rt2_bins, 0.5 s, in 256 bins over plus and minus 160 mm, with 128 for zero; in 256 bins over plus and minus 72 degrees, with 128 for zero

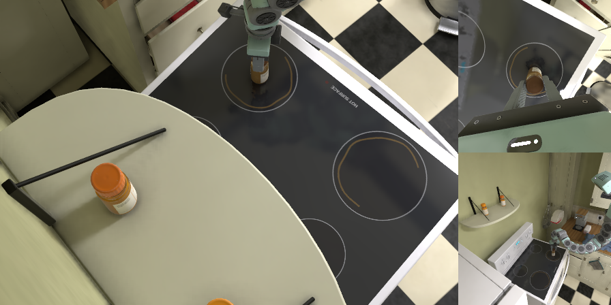R 591 -27 1018, 1 0 -100, -73 -69 0, 39. Base. Camera 1080 513 2479, -18 -26 -95, -76 64 -3

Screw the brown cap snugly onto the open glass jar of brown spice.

0 128 128 128 128 128 128 139 128 128 128
